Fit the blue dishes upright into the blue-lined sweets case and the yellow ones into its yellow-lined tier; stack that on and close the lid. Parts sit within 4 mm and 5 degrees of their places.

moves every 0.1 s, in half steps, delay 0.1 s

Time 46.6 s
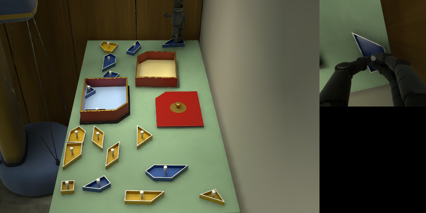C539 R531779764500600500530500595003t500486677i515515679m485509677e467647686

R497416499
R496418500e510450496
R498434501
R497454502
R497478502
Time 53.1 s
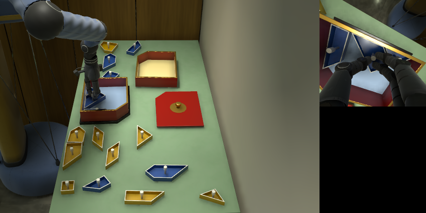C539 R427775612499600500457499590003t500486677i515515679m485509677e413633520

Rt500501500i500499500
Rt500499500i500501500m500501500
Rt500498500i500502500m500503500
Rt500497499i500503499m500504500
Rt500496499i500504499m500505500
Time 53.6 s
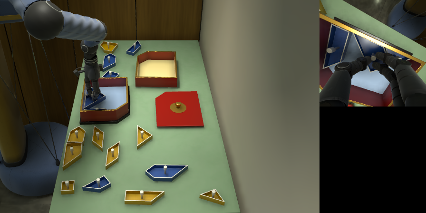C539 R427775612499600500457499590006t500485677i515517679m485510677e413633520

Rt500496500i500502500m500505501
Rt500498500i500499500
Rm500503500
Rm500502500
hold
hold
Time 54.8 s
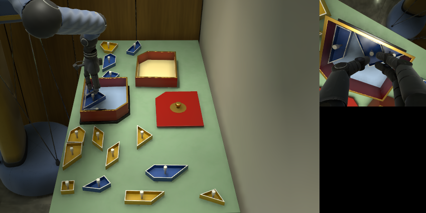C539 R428765615500600501457499590014t500481677i515518678m485517678e412630519

R515496616498496501500
R514498619498496501500
R509498615500496500500
R509498618500494500500
R510498619500494500500
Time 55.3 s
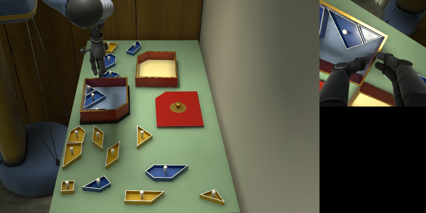C539 R431763644499600500454500589014t500481677i515518678m485517678e442635546

R514498626501496497500
R515500628501496497500
R514500633500494500500e569512634
R512498635500494500500e560508635
R513498636502494499500e547510634
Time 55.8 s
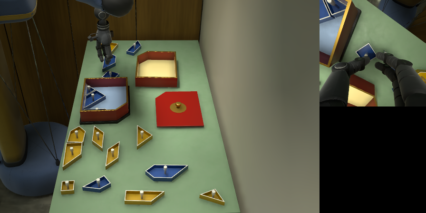C539 R435764677500600500450500586014t500481677i515518678m485517678e465640582

R514498633502494499500e538508630
R511498611e529492609
R508498580500498500500e519488578
R503498543
hold
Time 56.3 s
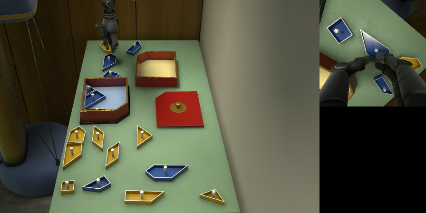C539 R438764708500600499446500584014t500481677i515518678m485517678e475639616

hold
R497496499
R497498502
R491506501
R485518495
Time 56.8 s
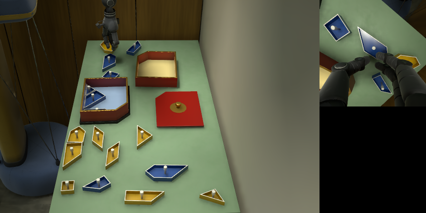C539 R438764710500600500446500584014t500481677i515518678m485517678e475640617

R482538490
R485552491
R490554495
R496546500
R496530500e495520496
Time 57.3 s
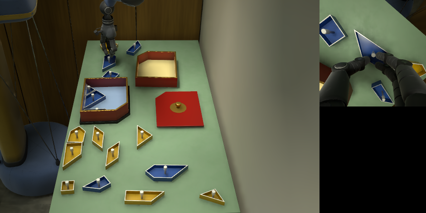C539 R435775708500600500446500584014t500481677i515518678m485517678e474648617

R498516501e498506497
hold
hold
hold
Rt500503500i500496500m500497500
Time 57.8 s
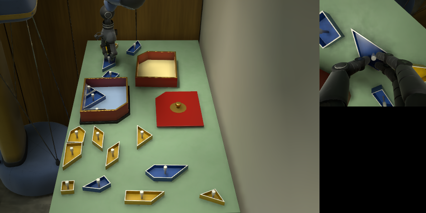C539 R435779708500600500446500584014t500481677i515518678m485517678e473650617

R497498502t500505500i500494500m500496500
Rt500505500i500499499m500495500
Rt500505500m500495500
Rt500500499m500495500
Rt500499500m500495500
Rt500502500m500500499
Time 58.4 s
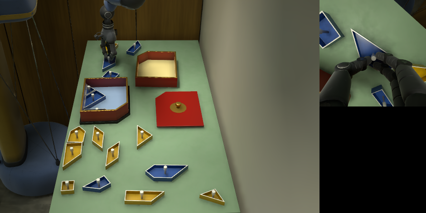C539 R435779708500600500446500584005t500486677i515517678m485511678e473651617

Rt500505499i500497499m500500499
hold
hold
R498494501
R498486501
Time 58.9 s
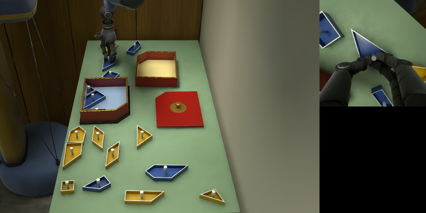C539 R435779708500600500446500584003t500487677i515517678m485509677e473651617

R498460501
R497434502
R498418501i500496499
R497418499e513422501
R498434501e515410512
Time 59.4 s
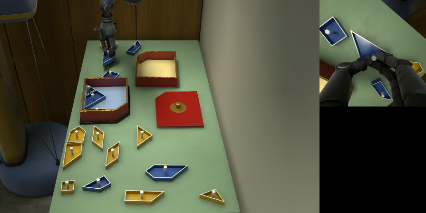C539 R435768708500600500446500584003t500487677i515517678m485509677e475643616

R498454504m500499500e508440509
R497476502e503472498
R498490501500500500500
hold
R498498501
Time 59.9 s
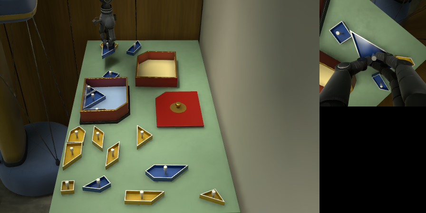C539 R435758708500600500446500584003t500487677i515517678m485509677e477630618

hold
hold
hold
R497498502
hold
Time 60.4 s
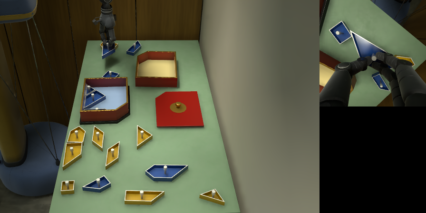C539 R435758708500600500446500584003t500487677i515517678m485508677e477630618

hold
hold
R499496477500506500500
R500496448500512500500
R502498413500518500500
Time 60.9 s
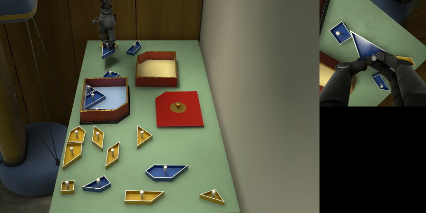C539 R435758706500600500448500585003t500487677i515517678m485508677e476630616

R503498389500524500500e466498368
R504498376503526501500e450492347
R504496379503526501500e440492346
R502496380501526502500e431492350
R505496381500528500500e421492353
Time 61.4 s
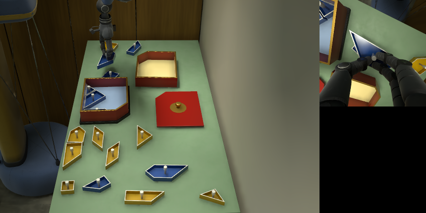C539 R437758678500600502466498594003t500487677i515517678m485508677e466629582

R506496383500528500500e413488359
R505496385501526502500e403488365
R504496386499524503500
R503498385498524501500
R504498384500526500500
